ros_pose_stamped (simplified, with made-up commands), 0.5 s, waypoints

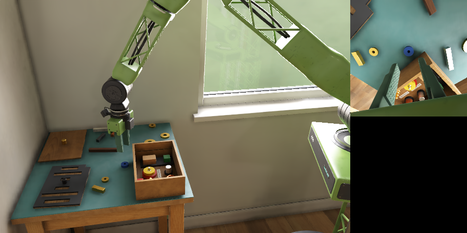R 877 84 85, 0 0 -100, -12 -99 0, 40. Base. Camera 494 939 681, 19 -87 -45, -98 -21 0
pose: {position: {x: 0.8772, y: 0.0840, z: 0.0852}, orientation: {x: -0.998, y: 0.062, z: 0.000, w: 0.000}}
gripper: {position: 0.0405}
base: {forward: 0.0000, left: 0.0000, turn_left: 0.000}

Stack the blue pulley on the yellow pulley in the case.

pose: {position: {x: 0.8794, y: 0.0825, z: 0.0018}, orientation: {x: -0.998, y: 0.070, z: 0.001, w: 0.000}}
base: {forward: 0.0000, left: 0.0001, turn_left: 0.000}
